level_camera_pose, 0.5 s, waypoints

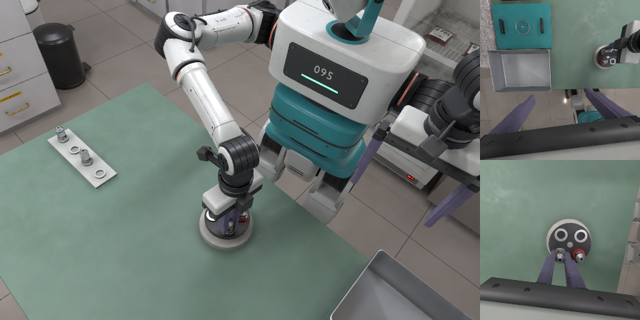R 46 745 399, 0 100 0, 75 0 66, 22. L 321 491 333, 0 100 0, -81 0 59, 128. Base. Camera 824, 8 78 62, 100 -10 0
R511686350500600500575500566022 L580623333500600500419500559128 B500500500

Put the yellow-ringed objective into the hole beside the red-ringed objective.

R511687350500600500592500460000
